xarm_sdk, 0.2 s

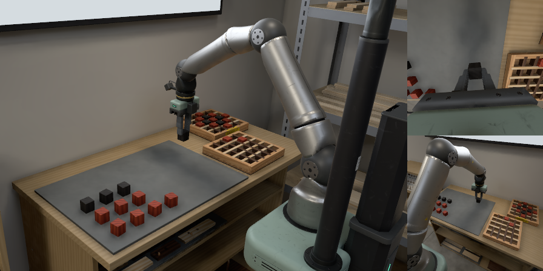R 605 -51 947, 0 0 -100, 8 -100 0, 30. Camera -338 930 1530, 60 -69 -40, -74 -67 6
arm.set_servo_cartesian([604.7, -51.3, 947.3, -179.9, -0.2, 4.4])
arm.set_gripper_position(229)

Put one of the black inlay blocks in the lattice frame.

arm.set_servo_cartesian([592.5, -104.4, 948.3, -180.0, -0.2, 4.1])
arm.set_gripper_position(3)
